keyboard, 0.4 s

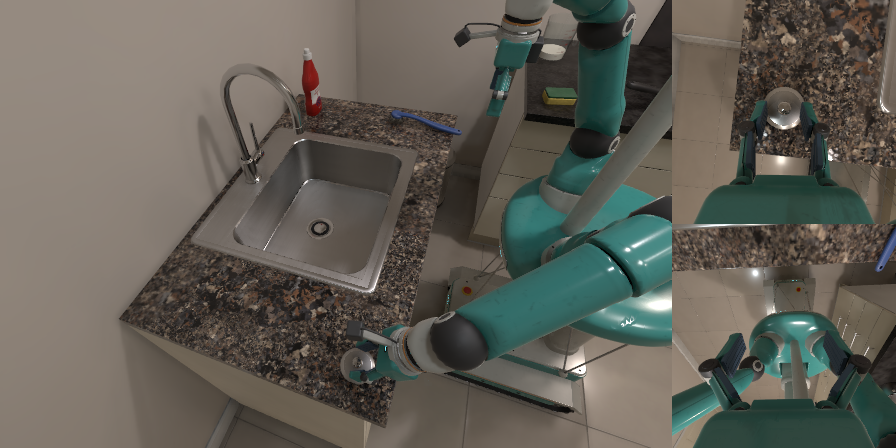R 310 388 634, 0 100 0, 34 0 94, 96. L 8 628 185, -54 83 15, 26 0 96, 43. Camera 1583, -5 77 63, 100 6 0

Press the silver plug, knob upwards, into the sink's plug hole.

L> a8 f12 w2 x9
